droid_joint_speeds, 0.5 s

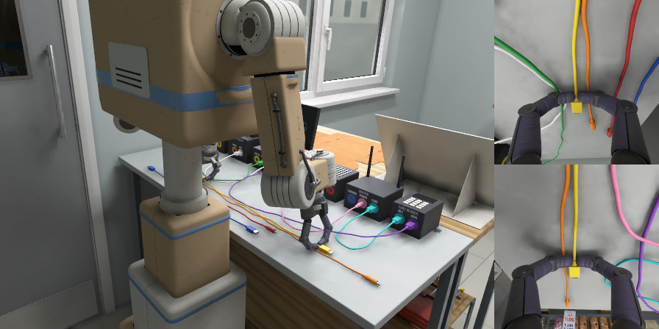R joints -1 12 -21 94 -45 -95 65, 260 -259 799, 1 -26 -97, 100 1 0, 3, tips 0 -13 129, 0 6 130. L joints -5 17 -24 98 -11 -91 32, 265 298 799, 2 25 -97, -100 7 -1, 2, tips 0 9 129, 0 -9 130. Torso joints 645. Base. Camera -466 -789 1373, 61 70 -36, 76 -65 2

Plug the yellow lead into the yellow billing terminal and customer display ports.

[-0.09, -0.21, 0.32, 0.26, -0.04, -0.30, -0.28, 1.00, 0.000, 0.008, -0.002, 0.000, -0.004, -0.004, 0.01, -0.07, 0.13, 0.22, -0.02, -0.26, -0.12, 1.00, 0.000, 0.003, 0.002, 0.000, -0.006, 0.005, 0.000, 0.000, 0.000, 0.000]
